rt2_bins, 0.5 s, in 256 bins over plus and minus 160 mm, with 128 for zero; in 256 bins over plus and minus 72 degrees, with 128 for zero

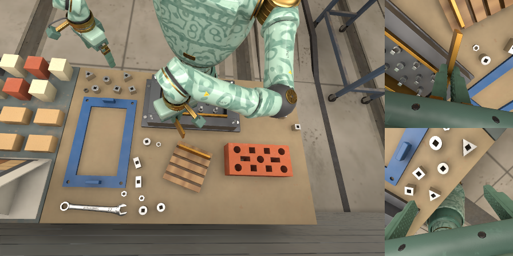R 392 -264 138, 0 0 -100, -29 -96 0, 110. L 503 82 154, 1 0 -100, 79 -61 1, 7. Base. Camera 699 166 691, -33 -4 -94, -40 91 10

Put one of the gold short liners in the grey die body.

0 128 128 128 128 128 128 0 70 60 127 129 128 83 255 128 128 128
